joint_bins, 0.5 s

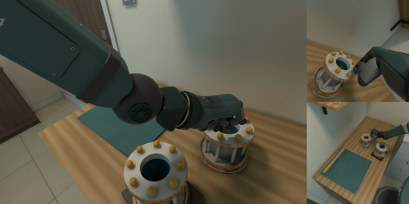R joints 23 34 109 -21 6, 663 -240 152, 36 -9 -93, 82 -44 37, 0, tips 21 44 80, 17 48 124, 6 44 74. Torso joints 619. Base. Camera 403 -362 425, 44 70 -57, 79 -61 -13

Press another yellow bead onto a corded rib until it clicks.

132 139 109 137 127 0 128 128 128 128 128 129 128 128 128 128 128 128 128
